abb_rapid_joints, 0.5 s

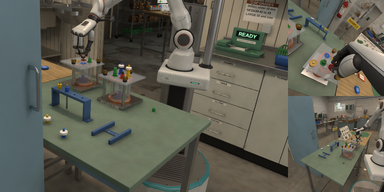R joints 87 18 107 35 53 -109, 216 -544 184, 1 -1 -100, 91 -42 1, 6, tips 21 51 176, 34 80 179, 8 77 177, -14 61 81, -31 59 73. Torso joints 540. Base. Camera 1745 91 611, -92 -16 -37, -21 97 11
MoveAbsJ [87.3,18.5,107.5,34.9,53.5,-109.4], vmax, fine, tool0;
g_MoveTo 6.3;
Set_thumb [21.5,51.2,176.5];
Set_index [34.2,80.3,178.7];
Set_middle [8.3,77.3,177.3];
Set_ring [-14.1,60.9,80.6];
Set_little [-30.8,58.7,73.1];
Set_torso [539.6];
Set_base [0.0,0.0,0.0];

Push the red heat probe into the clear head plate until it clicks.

MoveAbsJ [87.4,21.2,108.7,39.2,50.5,-113.1], vmax, fine, tool0;
g_MoveTo 0.0;
Set_thumb [26.0,86.9,161.4];
Set_index [29.3,59.2,169.7];
Set_middle [7.9,62.5,169.7];
Set_ring [-15.1,60.9,79.4];
Set_little [-30.8,59.7,72.1];
Set_base [-0.2,-0.1,0.0];
